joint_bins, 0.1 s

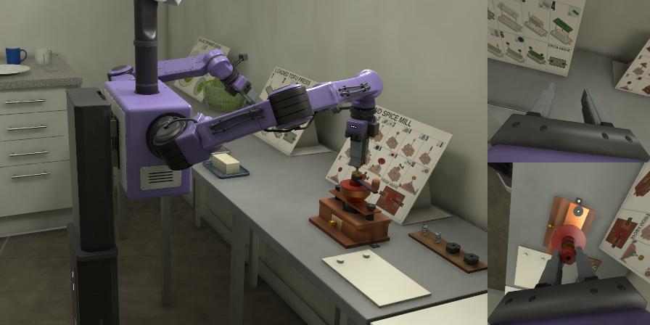R joints 121 35 61 75 83 106 -124, 589 -228 211, 0 0 -100, 83 56 0, 29. L joints 128 93 66 123 43 78 21, 534 412 238, 73 10 -67, 14 -99 0, 52. Torso joints 748. Base. Camera -345 -1723 784, 35 88 -32, 93 -36 3

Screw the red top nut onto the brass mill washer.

127 128 128 128 128 127 129 57 128 128 128 128 128 128 128 140 128 128 128 128
